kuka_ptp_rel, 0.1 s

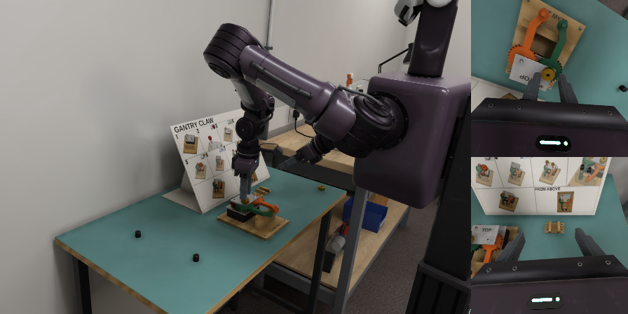R joints 26 48 -46 135 -45 -66 -83, 460 -82 150, 74 21 -64, 27 -96 0, 90. L joints 120 29 -133 112 -56 14 -164, 440 146 107, -1 0 -100, -48 88 0, 32. Torso joints 738. Base. Camera -264 914 604, 66 -67 -35, -69 -72 6

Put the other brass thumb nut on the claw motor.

R: PTP_REL {A1 0.01, A2 -0.09, A3 0.05, A4 -0.05, A5 -0.14, A6 -0.01, A7 0.05}
L: PTP_REL {A1 0.49, A2 2.05, A3 0.44, A4 -0.63, A5 -1.10, A6 2.33, A7 2.61}
L: GRIP(39.6)
